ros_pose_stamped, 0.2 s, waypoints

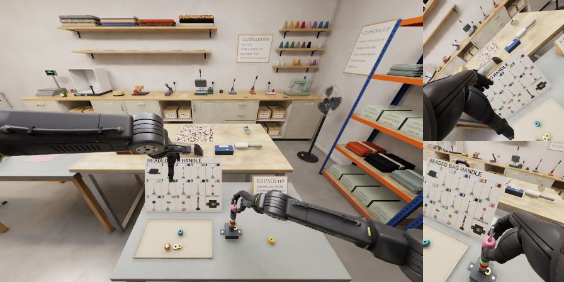R 509 -109 200, 0 50 -87, 100 1 0, 23, tips 12 22 104, 20 57 105, 6 57 105, -9 34 55, -18 32 50. L 502 112 424, 0 0 -100, -100 0 0, 81, tips 13 10 103, 18 -89 104, 3 -90 105, -11 -90 102, -24 -88 86. Base. Camera 144 -2 735, 86 -2 -51, -2 -100 0
right_pose: {position: {x: 0.5087, y: -0.1091, z: 0.2003}, orientation: {x: -0.681, y: -0.685, z: -0.183, w: 0.183}}
right_gripper: {position: 0.0227}
right_thumb: {thumb_x: 0.0125, thumb_y: 0.0216, thumb_z: 0.1043}
right_index: {index_x: 0.0202, index_y: 0.0572, index_z: 0.1054}
right_middle: {middle_x: 0.0055, middle_y: 0.0566, middle_z: 0.1052}
right_ring: {ring_x: -0.0086, ring_y: 0.0335, ring_z: 0.0550}
right_little: {little_x: -0.0177, little_y: 0.0323, little_z: 0.0499}
left_pose: {position: {x: 0.5017, y: 0.1124, z: 0.4240}, orientation: {x: 0.707, y: -0.707, z: -0.001, w: 0.001}}
left_gripper: {position: 0.0806}
left_thumb: {thumb_x: 0.0127, thumb_y: 0.0104, thumb_z: 0.1033}
left_index: {index_x: 0.0177, index_y: -0.0891, index_z: 0.1042}
left_middle: {middle_x: 0.0034, middle_y: -0.0896, middle_z: 0.1052}
left_ring: {ring_x: -0.0105, ring_y: -0.0901, ring_z: 0.1021}
left_little: {little_x: -0.0236, little_y: -0.0879, little_z: 0.0857}
base: {forward: 0.0000, left: 0.0000, turn_left: 0.000}

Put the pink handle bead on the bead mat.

right_pose: {position: {x: 0.5089, y: -0.1084, z: 0.2087}, orientation: {x: -0.682, y: -0.684, z: -0.184, w: 0.184}}
right_gripper: {position: 0.0053}
right_thumb: {thumb_x: 0.0135, thumb_y: 0.0358, thumb_z: 0.1008}
right_index: {index_x: 0.0191, index_y: 0.0510, index_z: 0.1034}
right_middle: {middle_x: 0.0045, middle_y: 0.0509, middle_z: 0.1027}
right_ring: {ring_x: -0.0087, ring_y: 0.0335, ring_z: 0.0529}
right_little: {little_x: -0.0172, little_y: 0.0328, little_z: 0.0480}
left_pose: {position: {x: 0.5019, y: 0.1125, z: 0.4240}, orientation: {x: 0.708, y: -0.706, z: -0.001, w: 0.001}}
base: {forward: 0.0002, left: 0.0000, turn_left: 0.000}
